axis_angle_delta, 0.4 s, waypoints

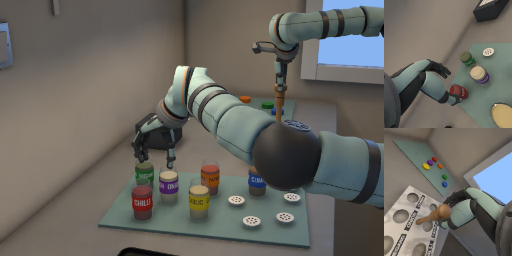R 624 -254 196, -1 0 -100, 33 -94 0, 36, tips 13 15 105, 20 63 105, 5 63 106. L 697 242 137, 0 0 -100, -100 0 0, 55, tips 12 -5 104, 20 -73 106, 5 -73 105. Base. Camera 162 933 530, 51 -79 -35, -84 -54 -1

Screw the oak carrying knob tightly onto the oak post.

right position: 0.0 -0.2 0.1; rotation: 0.01 0.00 1.00 51.2; gripper: 3.8; thumb: 0.0 -0.1 0.0; index: 0.0 0.1 0.0; middle: 0.0 0.1 0.0
left position: -0.1 -0.2 0.1; rotation: 1.00 -0.10 0.01 0.1; gripper: 5.5; thumb: 0.0 0.0 0.0; index: 0.0 0.1 0.0; middle: 0.0 0.0 0.0
base: 0.0 0.0 0.0
